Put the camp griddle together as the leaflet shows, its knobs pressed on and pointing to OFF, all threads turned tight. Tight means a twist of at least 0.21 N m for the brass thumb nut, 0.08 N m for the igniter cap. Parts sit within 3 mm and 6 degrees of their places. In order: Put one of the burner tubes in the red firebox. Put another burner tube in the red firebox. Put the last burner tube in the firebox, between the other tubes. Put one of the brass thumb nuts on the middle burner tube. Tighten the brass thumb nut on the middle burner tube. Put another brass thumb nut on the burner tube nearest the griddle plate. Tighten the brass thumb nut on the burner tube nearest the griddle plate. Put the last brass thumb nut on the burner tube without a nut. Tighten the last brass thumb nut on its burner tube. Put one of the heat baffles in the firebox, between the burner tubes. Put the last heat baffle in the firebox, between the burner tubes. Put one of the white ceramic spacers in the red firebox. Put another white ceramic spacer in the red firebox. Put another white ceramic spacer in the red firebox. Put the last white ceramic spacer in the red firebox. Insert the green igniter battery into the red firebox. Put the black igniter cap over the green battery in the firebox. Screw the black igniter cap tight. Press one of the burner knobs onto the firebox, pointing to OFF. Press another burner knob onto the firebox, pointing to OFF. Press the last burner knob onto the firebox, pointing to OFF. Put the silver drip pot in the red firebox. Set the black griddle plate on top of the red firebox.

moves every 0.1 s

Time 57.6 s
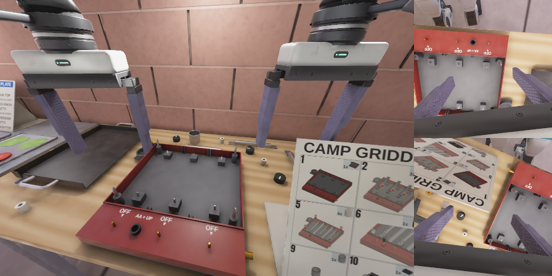C532 R544543311500600500400500496128e601490263 L451545308500600500400500496128e396491258

hold
R500498500 L500498500
R500493500e500493500 L500493500e500493500
R500486500e500485500 L500485500e500485500
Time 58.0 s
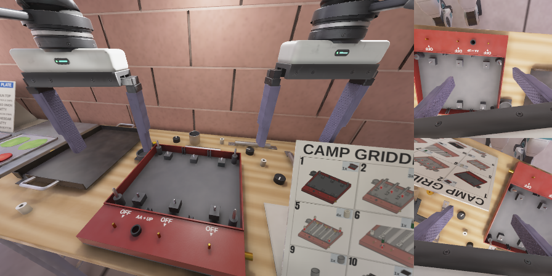C532 R544543311500600500400500496128e601491263 L451545308500600500400500496128e396492258

R500479500e500480500 L500479500e500480500
R500475500e499478500 L500475500e501478500
R500476500e499478500 L500476500e501478500
R500479500e500479500 L500479500e500479500
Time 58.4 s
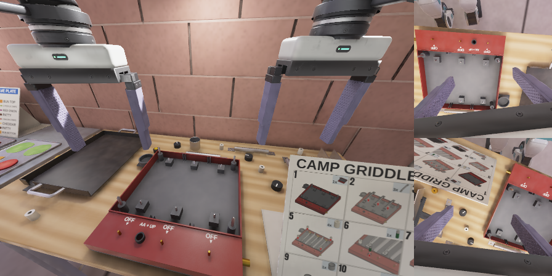C532 R544541311500600500400500496128e600491263 L450544308500600500400500496128e397492258

R500479500e500479500 L500479500e500479500
R500480500e500479500 L500480500e500479500
R500479500e500479500 L500479500e500479500
R500479500e500479500 L500479500e500479500
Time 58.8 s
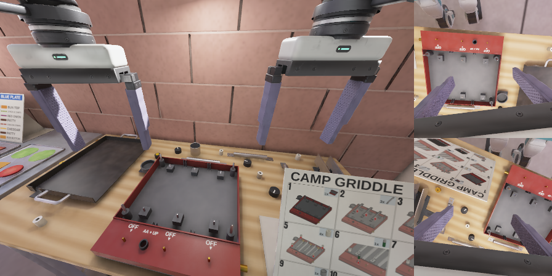C532 R544541311500600500400500496128e600491263 L450544308500600500400500496128e397492258

R500479500e500479500 L500479500e500479500
R500480500e500480500 L500480500e500479500
R500482500e501480500 L500482500e499480500
R500487500e502482500 L500487500e498482501
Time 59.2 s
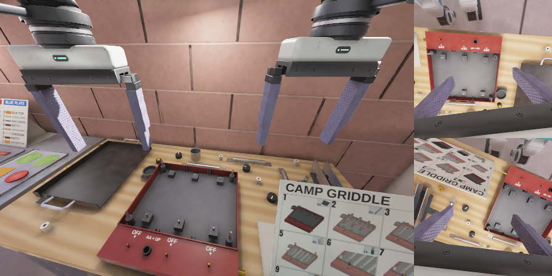C532 R544542311500600500400500496128e600491263 L451544308500600500400500496128e397492258

hold
hold
L500500500
hold
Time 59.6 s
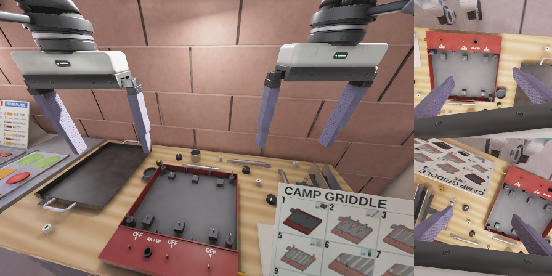C532 R544543311500600500400500496128e601490263 L450546308500600500400500496128e396491258

hold
hold
L500500502
L500501505502501500500
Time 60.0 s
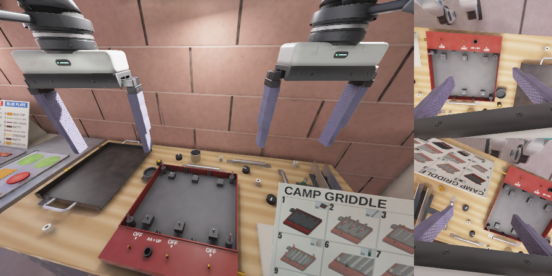C532 R544543311500600500400500496128e601490263 L451546309500600500400500496128e396491258

L500503509504503499500
L500504514506505499500
L500505519508506499500e496502499
L500505524511508499500e495502497
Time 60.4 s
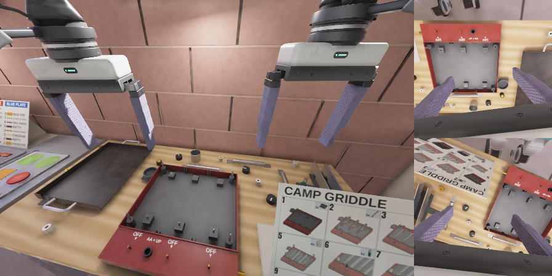C532 R544543311500600500400500496128e601490263 L451548316502599511400501504128e395493258

L499504529513510499500e494504497
L499504533515512499500e492506498
L500503536517515500500e491506498
L501500539519517502500e491507498
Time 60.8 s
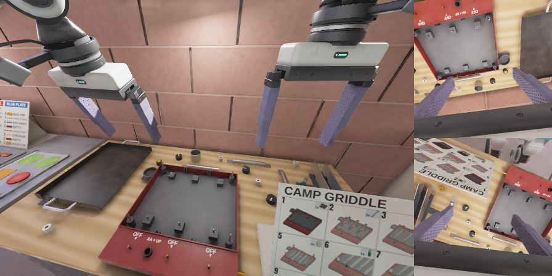C532 R544543311500600500400500496128e601490263 L450549331507594533403498525128e392495257

L502496541522519503500e490509498
L504493542524521504500e489510497
L506489541526523506500e488510496
L509484538528525508500e488511496
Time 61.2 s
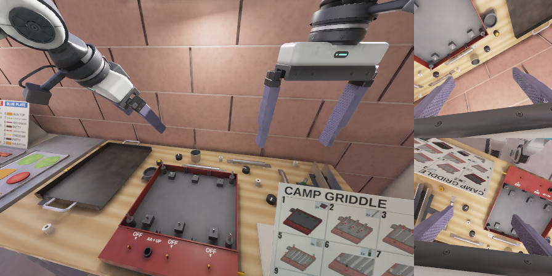C532 R544543311500600500400500496128e601490263 L452545349515578561417476551128e388499257

L513480534529527511500e487512496
L517476528531529513500e486513495
L523472519534531515500e486513494
L529468510536532517500e487514494
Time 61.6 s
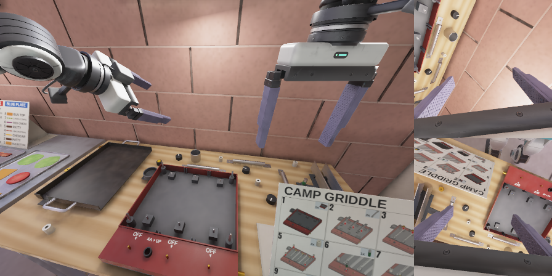C532 R544543311500600500400500496128e601490263 L461534359535548581454434559128e382504255

L535464499538532518500e488514495
L540460488542532520500e489514496
L544458475545533521500e490513497
L546460463546532522500
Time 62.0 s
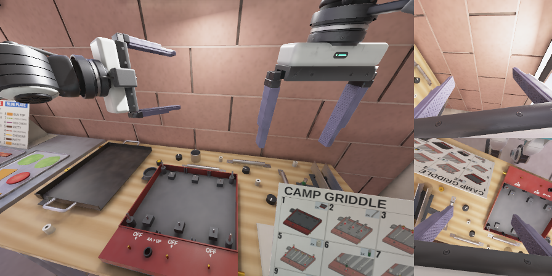C532 R544543311500600500400500496128e601490263 L479517352565512575502401514128e378510253

L544465452547531522500
R500500500 L541475442548530522500
L536488435548530522500
L528502431548530521500
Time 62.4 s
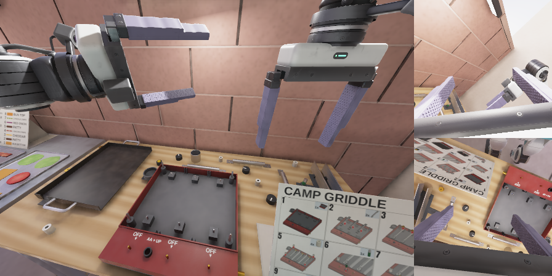C532 R544543311500600500400500496128e601490263 L496509326592497540524424439128e376514253

L520516429548529521500
L512530431547529522500e495513500
L502542436546529522500
L492552443543529522500
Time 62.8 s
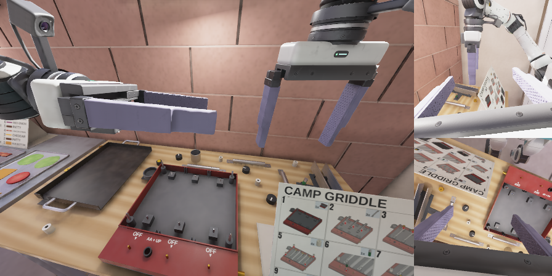C532 R544543311500600500400500496128e601490263 L500524297599516500502490400128e373519252

L483558452541529522500e497508500
L474561462538528522500e497509500
L466562473535527523500e497509500
L460560482532526523500
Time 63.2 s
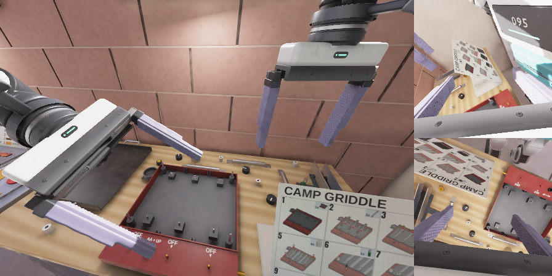C532 R544543311500600500400500496128e601490263 L488550281583553481457538418128e371524251

L455556491528525523500
L452550498525524523500e499505501
L450544503522522523500e498506500
L449537508519520522500e498505499
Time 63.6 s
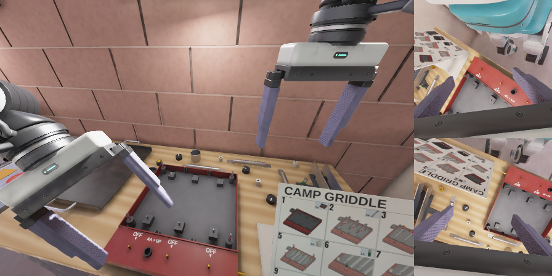C532 R544543311500600500400500496128e601490263 L466571281552583482420541455128e370526250

L450530511517517521500e498504498
L452523512514515520500e498503498
L455518511511513519500e499502499
L460513511509511517500e499504500
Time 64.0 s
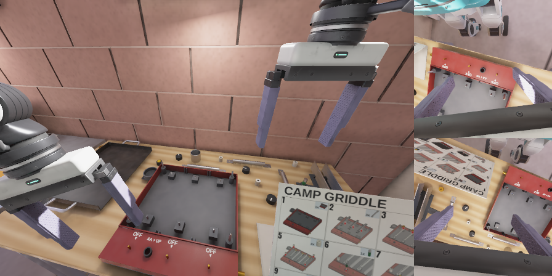C532 R544543311500600500400500496128e601490263 L445581285523597492404521482128e369528249

L465508510508509515500
L469505509506508513500
L474503508504506511500
L480502506503504509500
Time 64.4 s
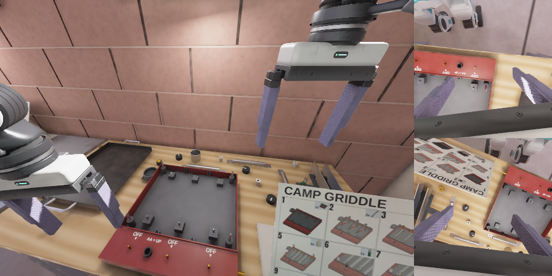C532 R544543311500600500400500496128e601490263 L433583289505600498400504494128e369529248

L487501504502503506500
L492500502501502503500
hold
hold
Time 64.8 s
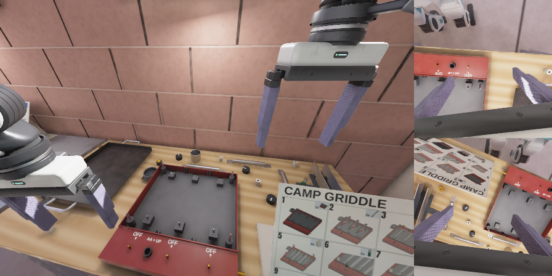C532 R544543311500600500400500496128e601490263 L430583290500600500400500496128e368529248

hold
R500500501
R501502505
R503505514501500502500
R507509525501501503500e505514512
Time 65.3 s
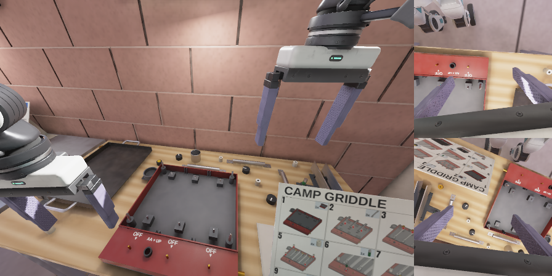C532 R545544315498600501400498496128e601491264 L430583290501600500400500496128e369529248

R512514535501502504500e506520518
R517521542502502504500e507525520
R524529547502503503500e508529521
R531536549502505502500e509533521
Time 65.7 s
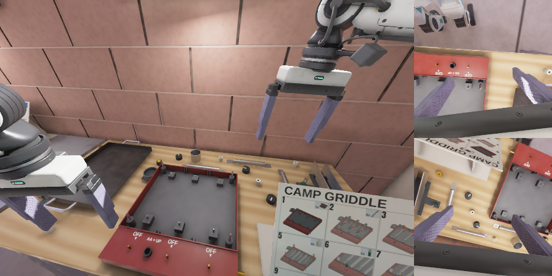C532 R554555334493600502400493501128e603501273 L430583290501600500400501496128e369530248

R539543547501506501500e509536519
R545549542501506500500e510537515
R549551534500507498500e510536511
R550550525499507496500e508533508
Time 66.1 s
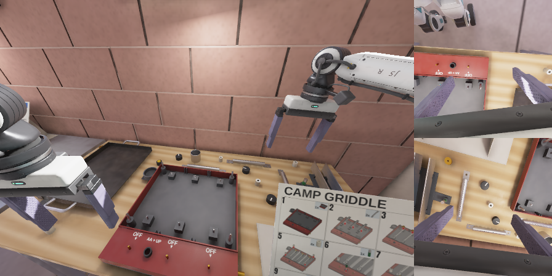C532 R574577351494600502401494511128e607517281 L430584290501600500400501496128e368529248

R547547517499506496500e508530505
R541539511499505496500e507525502
R531529505499504496500e505518501
R518517502
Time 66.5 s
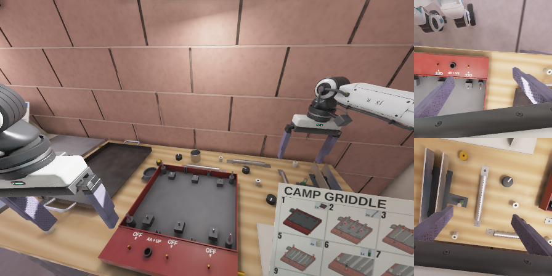C532 R589592355499600500402499518128e609528282 L430583290501600500400500496128e368529248

R507506500
hold
hold
hold
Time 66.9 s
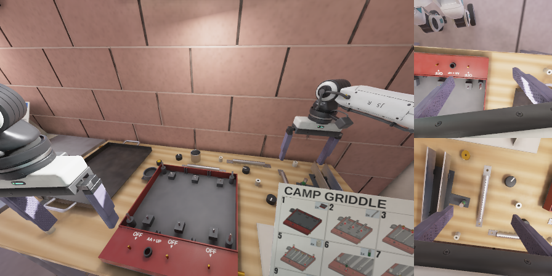C532 R590593355500600500402500517128e610529282 L430584290501600500400500496128e368529248

R500510501500500499460 L500500500501500501460
R500522501500500499460 L500500500501500501460
R500539500500500500460 L500500500500500500460
R500551500500500500500 L500500500500500500460
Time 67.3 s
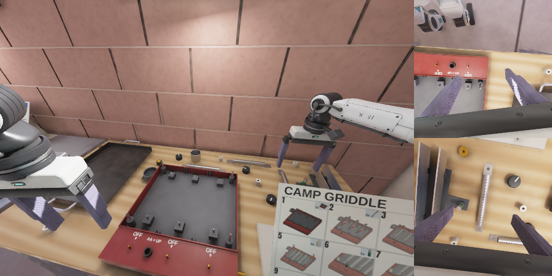C532 R591605355500600500402500518125e611533283 L430584290500600500400500496085e369529248

R500548500 L500500500500500500460
R500535500500499500460 L500500500500500500469
R500518500500499500460
R500505500500500500460
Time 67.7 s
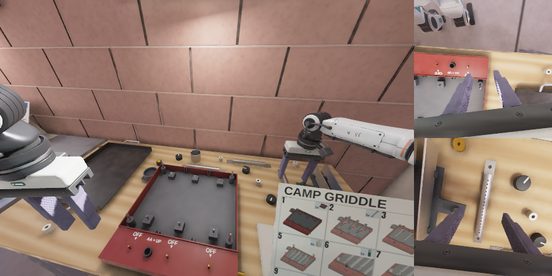C532 R590618355501600499401501517074e610540284 L430584290500600500400500496046e368529248

R500500500501500500462
R500499500
hold
hold
hold
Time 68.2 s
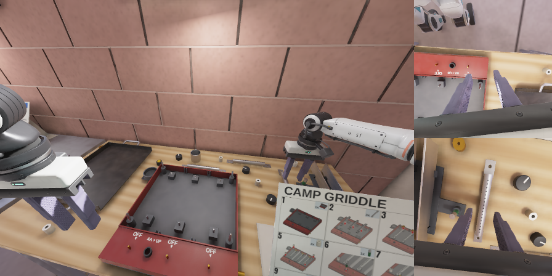C532 R591618355501600500401501517047e611540283 L430584290500600500400500496046e368529248

R500510500500501500500
R500521499
R500528499499501500500
R500529500
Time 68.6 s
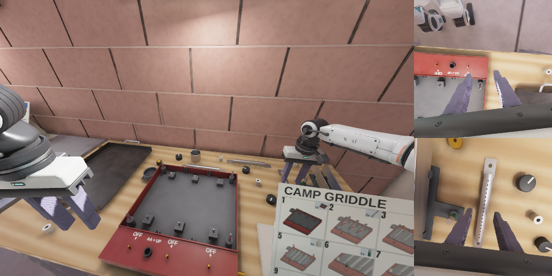C532 R590625355501600500402501518047e610543284 L430584290500600500400500496046e368529248

R500524500
R500517500
R500509500
hold
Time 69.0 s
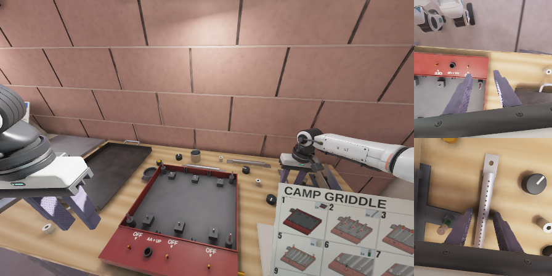C532 R590633355500600499402501518047e609547285 L430584290500600500400500496046e368529248

R500500500
R500499500500500500460
R500500500500500500460
R500500500500500500460
hold
R500500500500500500464
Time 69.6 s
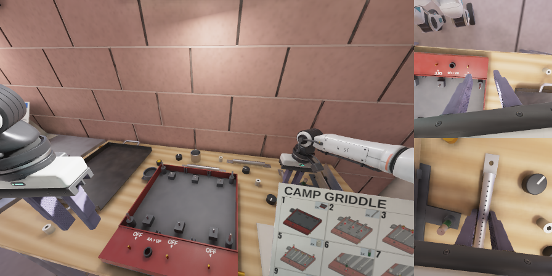C532 R591633355501600499402501518021e609547285 L430584290500600500400500496046e368529248

hold
hold
hold
R498486500e502490498
R494471499e503484497
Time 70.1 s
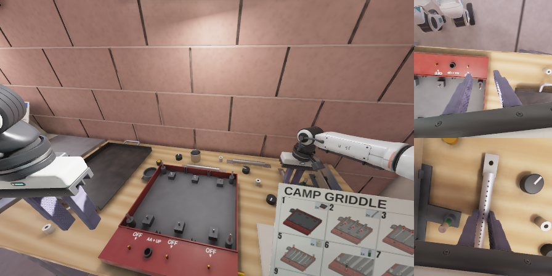C532 R590629354501600500402501518021e609545284 L430584290500600500400500496046e368529248

R482460496e502481498
R467459493e499480499
R454467490e494482503
R447479487
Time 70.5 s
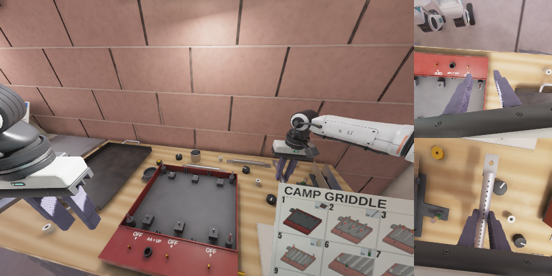C532 R574614351501600500402501518021e609537285 L430584290500600500400500496046e369529248

R443486486
R442489485
R442490483
R443490482
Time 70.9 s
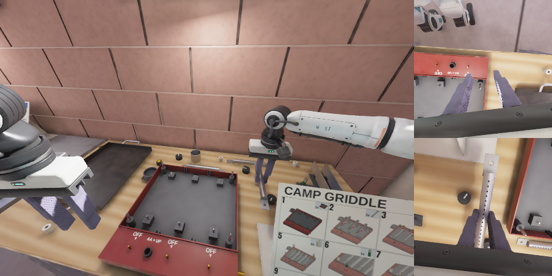C532 R549609344501600500402501518021e601534290 L430583290500600500400500496046e368529248

R444489482e475490513
R443489482e471489513
R443491482e468491513
R444495482500499500500
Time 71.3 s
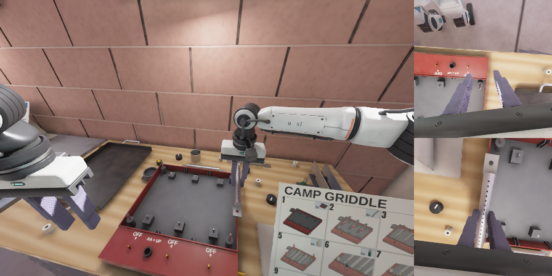C532 R524605335501600500402501518021e588530295 L430583290500600500400500496046e369529248

R450507486
R460522489
R476529493
R490528497
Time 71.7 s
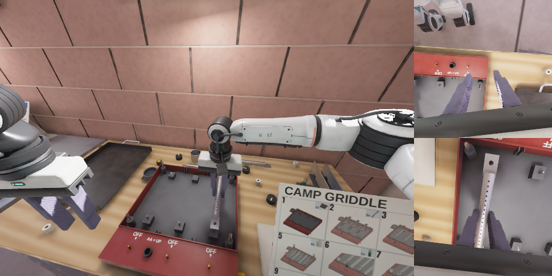C532 R509615331502600500402502517021e576533300 L430584290500600500400500496046e369529248

R498517500500500501500
R500505500
hold
hold
hold
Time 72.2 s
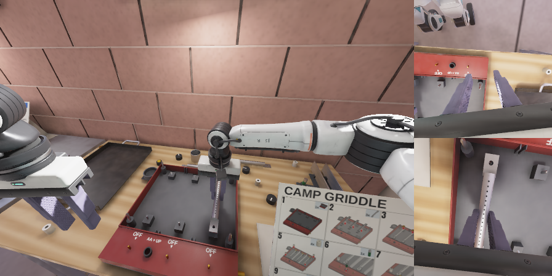C532 R509617331501600499402501517021e575535300 L430583290500600500400500496046e368529248

R501502499
R501504499
R500504499
R500504499
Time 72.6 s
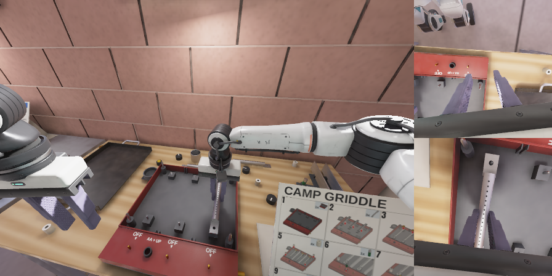C532 R509619331501600499402501517021e575536300 L430583290500600500400500496046e368529248

R500505499
R500505500
R500504500
R500504500
